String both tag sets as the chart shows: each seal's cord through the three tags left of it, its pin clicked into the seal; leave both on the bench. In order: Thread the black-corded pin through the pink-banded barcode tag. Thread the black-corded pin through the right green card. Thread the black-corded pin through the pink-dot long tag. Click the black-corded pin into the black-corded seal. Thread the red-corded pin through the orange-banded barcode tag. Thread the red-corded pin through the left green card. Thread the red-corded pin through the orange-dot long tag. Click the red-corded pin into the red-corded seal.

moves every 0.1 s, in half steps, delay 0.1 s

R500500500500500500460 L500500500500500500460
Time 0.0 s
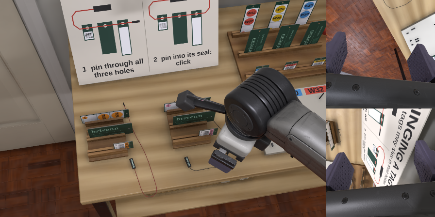C563 R478656411494600493452504587094e562612409 L530664320498600510551493586094e586596258

R505496496498496501460 L505502505511494495460
R511492489496490501460 L511504511532486487460
R521490480494482502500 L521506517552476478500
R526486472493476504460 L527508524569466471500
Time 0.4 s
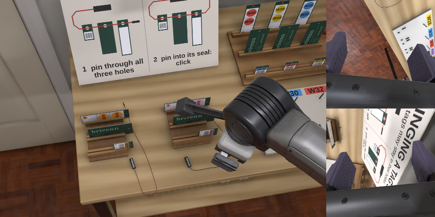C563 R479655410494599491447505585082e563612409 L532664322503597524545478587092e588597258

R529486471493474504460 L528506528575460465460
R531488469492472502463 L526504528577454462460
R531492471492472502500 L524502527574452459460
R531496471490472503500 L525502524573450455460
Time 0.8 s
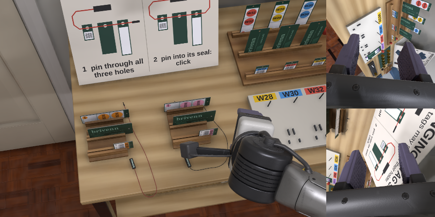C563 R485652404494599485432507573046e568615407 L537665327509570571508428569056e598602257

R533500470492472502500 L523502523570448454460
R531502469492472502500 L520502519567446451467
R531504471490474503500 L517502518566446447500
R531506471490474503500 L517502516565446443500
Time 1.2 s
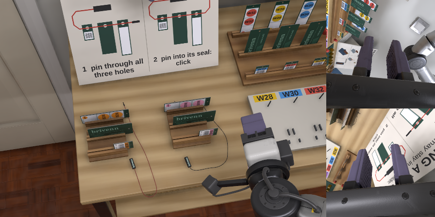C563 R492652397496597478419510557032e574617406 L542666331493526596461410522020e611612264

R531510471491472505500 L516504514563446441500
R531514469493472504500 L518506512560448438500
R531518471492472502500 L517506510559450436500
R531520471490474503500 L515508508559450434500
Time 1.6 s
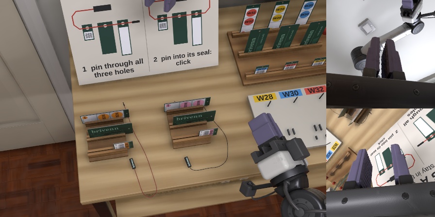C563 R498654391498596471409510540032e580619405 L545667334460493592430438465008e625619275

R532524473490474503500e524510510 L515510508558450430500
R531526471492472502500 L517514508557452428500
R531530471493472504500 L519516507557456428500e585506552
R531532469491472505500 L519516507557458428500e580500549
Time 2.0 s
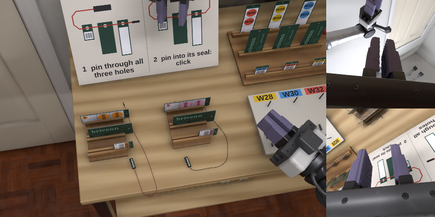C563 R505659385503594466403511520032e584621407 L549669335426489567433498426008e641623285

R533536470490472503500 L521518507559460426500
R531538471490474503500 L523520508559462426500
R531542471493474504500 L523522508559464426500
R534544472493472504500 L525522510559466426500
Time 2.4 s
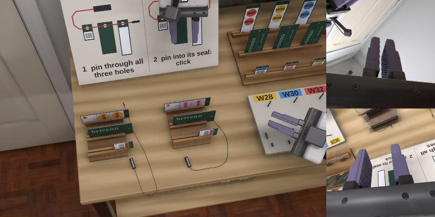C563 R511667379508592461400509501032e588623407 L553673337410510542471558424008e656622293

R534548472490472503500 L526522512561468427500
R529550471490474503500 L528522513562470429500
R531554471492474502500 L528520513564472431500
R532556473493472504500 L529520515565472433500
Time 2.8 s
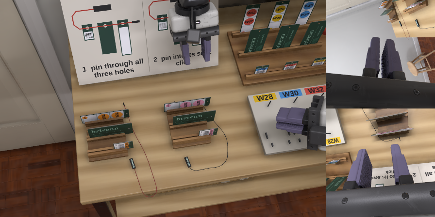C563 R518677373514589458402506480032e591623408 L559678339415540533525587457008e664620298

R532560473491472505500 L529518517568474436500
R532564473491474505500 L530518519569476440500
R528558474492476502500 L526514514561480448500
R521544480494482502500 L520510511547484460500
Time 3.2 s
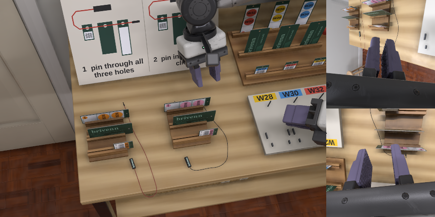C563 R525690367520587456408502461032e590623409 L565682343430557543566575507008e666619296

R512526491496488501500 L513506509529490478500
L505504503512496491500
hold
R500500500
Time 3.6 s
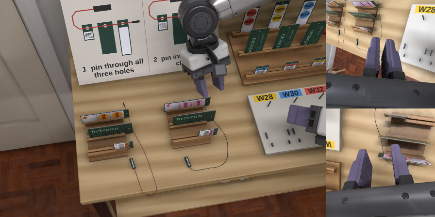C563 R527695365523586455411500455032e588623408 L567683344436559550575561524008e664619293

hold
B505500495
B519500483
L496498501 B534500469
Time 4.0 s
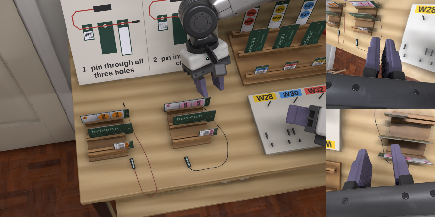C563 R527695366523586455410500456032e588623408 L566683344437559550576561523008e663619293

B544501460
B544502461
R502502499500500500500 B533503470
R504502501 B516502486
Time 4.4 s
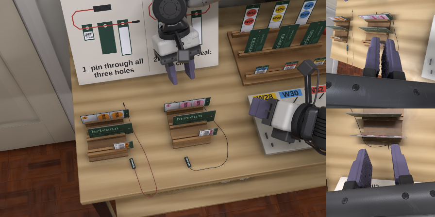C563 R509695374517586453406500465032e576623410 L546682348442559556577562515008e640619288

hold
hold
hold
hold
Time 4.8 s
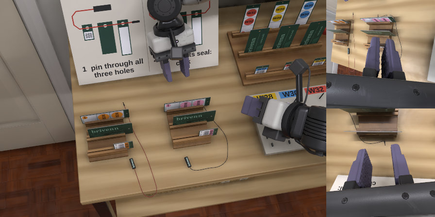C563 R508695375517586453406500467032e574623410 L544683349443559557578562514008e634619286

hold
hold
R500504500 L500504500
R500516500e500516500 L500516500e500516500
R500532500e500534500 L500532500e500534500
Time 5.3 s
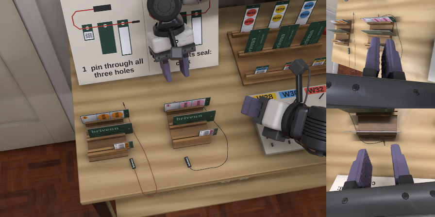C563 R508695375517586453406500466032e574623410 L544683349443559557577562514008e634619286

R500548500e498546501 L500548500e498546499
R500556500e494544502 L500556500e493546498
R500550500e496542501 L500550500e496544499
R500542500e500542500 L500542500e500542500
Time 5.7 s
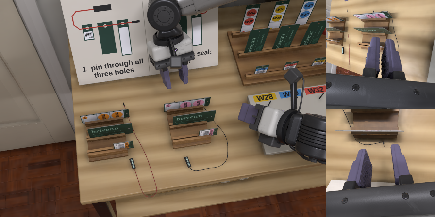C563 R507704375517586453406500467032e573631410 L544692349443559557577562514008e633627286

R500540500e502542499 L502540499e502542499
R500542500e502544499 L500542500e502544499
R500534500e506546498 L500536500e507542502
R500520500e506534498 L500520500e509530504
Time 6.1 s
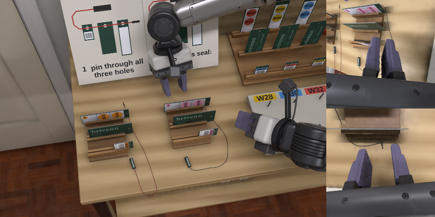C563 R507713375517586453406500467032e573639410 L544701349443559557577562514008e633636286

hold
hold
hold
hold
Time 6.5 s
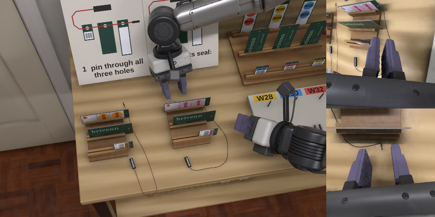C563 R507716375517586453406500467032e574644410 L544703349443559557577562514008e634640286

R499508502514500505480
R497514505527500509500
R499516504534500511500
R499516504535500513500
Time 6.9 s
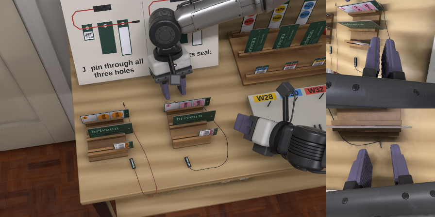C563 R507717375514591461406500466026e574644409 L544703349443559557577562514008e634640286

R497516505535500513500
R497516505535500513500e499500498
R499516504534500511500e493500506
R497514505532500512500e492500502
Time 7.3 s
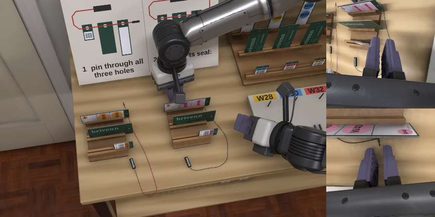C563 R507720376506599485406500466012e576644408 L544703349443559557577562514008e634640286

R499514502521500507500
R499514498
R500512500
R501508502
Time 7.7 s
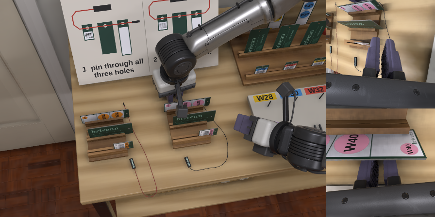C563 R507724377500600500406500466012e574643408 L544703349443559557577562514008e634640286

R501508502500500500500
hold
hold
R501506502500500500489
R501504502 L500500500
R501502502
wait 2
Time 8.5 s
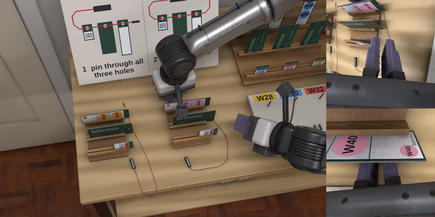C563 R506724377500600500406500467012e574643407 L544703349443559557577562514008e634640286

hold
hold
hold
R511484503 L496500501498502501500
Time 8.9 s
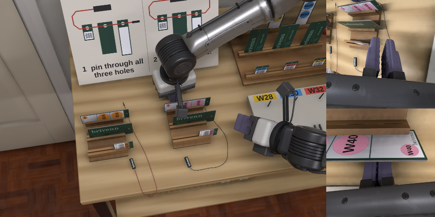C563 R506724377500600500406500466001e574643407 L544703349443559557577562514008e634640286

R524468506499502498500 L492502500496504501500
R550466509497504497500 L492502502494506502500
R573472511495506495500 L492502502495506504500
R591476515494506493500 L492500502497506503500
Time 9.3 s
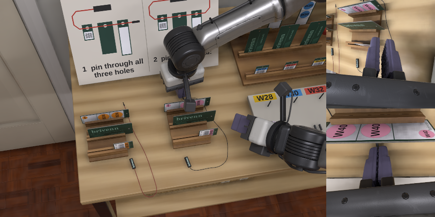C563 R513718378501600499405501468001e582645409 L542704349444560557577563510008e633641286

R593474514494506491500 L492502500496506501500
R585470502491508490500e580502511 L488500501494506502500
R576468483491510488500e568498498 L488500503494506502500
R553468459491512488500e541494476 L492502502497506503500
